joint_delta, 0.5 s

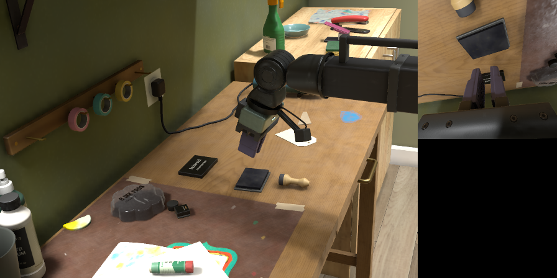R joints 5 96 96 0 -70 0, 702 -58 84, 34 -3 -94, 8 100 0, 13. Torso joints 536. Camera 317 862 584, 42 -80 -43, -90 -43 -8

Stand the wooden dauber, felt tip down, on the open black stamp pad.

R513476476519487437540
